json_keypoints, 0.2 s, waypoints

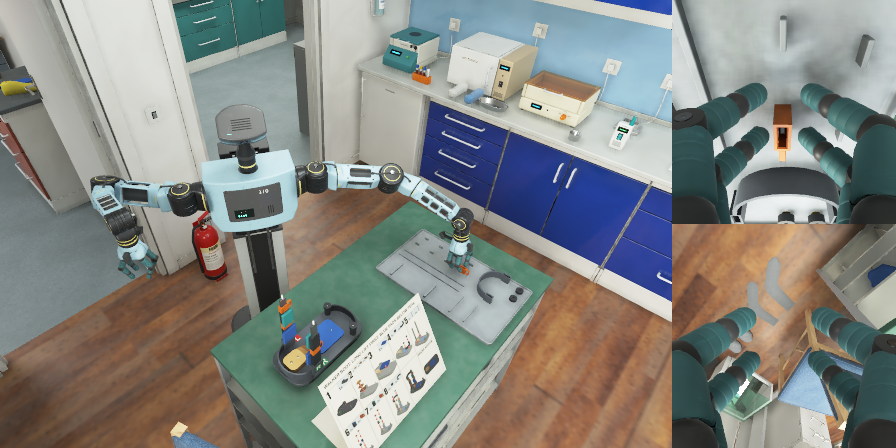R 253 -399 234, 0 0 -100, 26 97 0, 37, tips 19 -27 132, 19 27 131, -19 27 131, -19 -27 131. L 349 738 30, 12 7 -99, -51 86 0, 22, tips 19 19 132, 19 -19 131, -19 -19 131, -19 19 131. Base. Camera 1357 -38 1314, -72 20 -67, 27 96 -1
{"right": {"points": [252.5, -399.5, 354.1, 245.4, -427.0, 234.1, 260.1, -371.9, 234.1], "thumb": [18.6, -26.6, 131.5], "index": [18.6, 26.6, 130.9], "middle": [-18.6, 26.7, 131.2], "ring": [-18.6, -26.8, 131.3]}, "left": {"points": [334.9, 729.3, 148.6, 338.7, 755.7, 29.7, 359.9, 719.4, 29.8], "thumb": [18.5, 19.0, 131.5], "index": [18.6, -19.3, 131.2], "middle": [-18.6, -19.3, 131.3], "ring": [-18.6, 19.1, 131.1]}, "base": [0.0, 0.0, 0.000]}

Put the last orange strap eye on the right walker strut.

{"right": {"points": [252.2, -399.8, 354.1, 245.1, -427.2, 234.0, 259.8, -372.0, 234.1], "index": [18.6, 26.7, 130.8], "middle": [-18.6, 26.8, 131.2], "ring": [-18.6, -26.8, 131.2]}, "left": {"points": [335.0, 729.3, 143.2, 338.7, 755.8, 24.4, 360.0, 719.3, 24.4], "index": [18.6, -19.6, 131.3], "middle": [-18.6, -18.9, 131.4], "ring": [-18.6, 19.4, 131.2]}}
